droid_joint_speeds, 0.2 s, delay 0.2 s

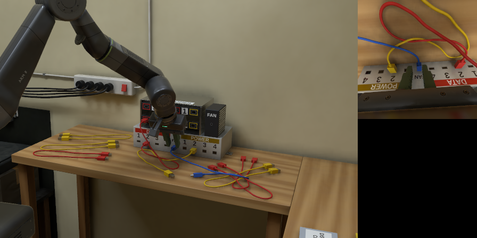R joints 41 46 75 30 36 -54, 549 -412 49, 52 -7 -85, 13 99 0, 21. Torso joints 360. Camera -706 -683 494, 94 19 -27, 20 -98 2

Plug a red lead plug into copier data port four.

[0.42, 0.38, -0.82, 0.04, 1.15, -1.13, 0.76, 0.000]
